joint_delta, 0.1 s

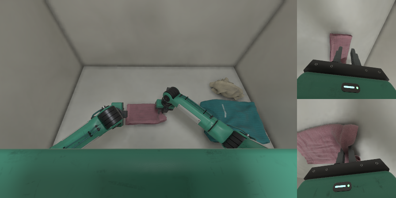R joints 26 21 -50 87 41 -81 43, 518 -82 857, -1 21 -98, 0 -98 -21, 12. L joints 10 32 -47 130 3 -93 145, 438 146 1010, 53 1 -85, 85 0 53, 28. Torso joints 860. Base. Head 0 57. Camera 124 0 1637, 54 0 -84, 0 -100 0

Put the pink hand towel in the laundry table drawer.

R512505495521510480517494 L500500500500499501500500 B500500500 E499500
